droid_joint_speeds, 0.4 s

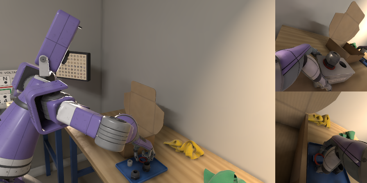R joints 126 80 -123 131 -145 70 -83, 430 -337 19, 0 0 -100, 87 -50 0, 39, tips 15 19 124, 24 73 126, 6 74 125, -10 40 60. L joints 2 64 2 123 111 -35 6, 365 168 46, -17 -82 -54, -98 21 0, 94, tips 15 8 124, 24 -101 126, 6 -101 125, -10 -40 66. Torso joints 411. Base. Camera -155 -968 626, 61 74 -29, 78 -62 6

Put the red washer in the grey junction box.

[0.20, 0.10, 0.21, 0.12, 0.33, 0.19, -0.28, 0.75, 0.000, 0.000, 0.000, 0.000, 0.000, 0.000, 0.000, 0.000, 0.000, 0.000, 0.005, -0.009, 0.00, 0.00, 0.00, 0.00, 0.00, 0.00, 0.00, 0.02, 0.000, 0.000, 0.000, 0.000, 0.000, 0.000, 0.000, 0.000, 0.000, 0.000, 0.000, 0.000, 0.000, 0.000, 0.000, 0.000]
